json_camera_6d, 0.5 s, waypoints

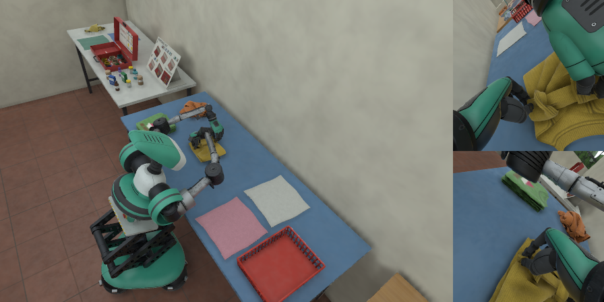R -214 -34 1945, -7 72 69, -61 -58 54, 1, tips 15 35 125, 21 49 125, 9 52 125, -13 47 122, -28 49 109. L -80 -83 2006, -8 71 70, -64 -57 51, 0, tips 15 -45 121, 16 -60 125, 4 -57 125, -13 -52 122, -28 -54 109. Base. Camera 1395, 7 -71 -70
{"right": {"position": [-0.214, -0.034, 1.945], "rotation": [-0.787, 0.388, -0.480, -0.613, -0.579, 0.537], "gripper": 0.001, "thumb": [0.015, 0.035, 0.125], "index": [0.021, 0.049, 0.125], "middle": [0.009, 0.052, 0.125], "ring": [-0.013, 0.047, 0.122], "little": [-0.028, 0.049, 0.109]}, "left": {"position": [-0.080, -0.083, 2.006], "rotation": [-0.762, 0.409, -0.502, -0.643, -0.574, 0.508], "gripper": 0.000, "thumb": [0.015, -0.045, 0.121], "index": [0.016, -0.060, 0.125], "middle": [0.004, -0.057, 0.125], "ring": [-0.013, -0.052, 0.122], "little": [-0.028, -0.054, 0.109]}, "base": [0.000, 0.000, 0.000]}

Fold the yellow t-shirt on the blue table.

{"right": {"position": [-0.212, -0.028, 1.941], "rotation": [-0.789, 0.384, -0.479, -0.610, -0.581, 0.539], "gripper": 0.000, "thumb": [0.020, 0.076, 0.102], "index": [0.018, 0.026, 0.113], "middle": [0.005, 0.040, 0.119], "ring": [-0.013, 0.047, 0.122], "little": [-0.028, 0.049, 0.109]}, "left": {"position": [-0.078, -0.078, 2.003], "rotation": [-0.762, 0.409, -0.502, -0.643, -0.573, 0.508], "gripper": 0.000, "thumb": [0.020, -0.073, 0.105], "index": [0.020, -0.037, 0.115], "middle": [0.005, -0.047, 0.120], "ring": [-0.013, -0.052, 0.122], "little": [-0.028, -0.054, 0.109]}, "base": [0.000, 0.000, 0.000]}
